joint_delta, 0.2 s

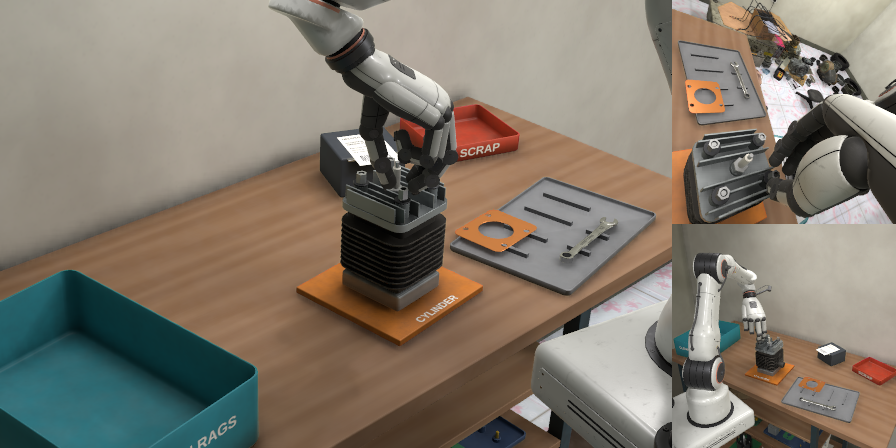R joints -37 20 95 -58 121 114, 461 204 220, 2 1 -100, -44 -90 -2, 13, tips 21 49 177, 34 84 178, 9 84 178, -14 57 94, -30 56 84. Torso joints 508. Base. Camera -661 964 904, 75 -44 -49, -49 -87 2

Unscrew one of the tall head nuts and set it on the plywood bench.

R564548437576586634501t500501500i500500500m500499500r500500500l500500500
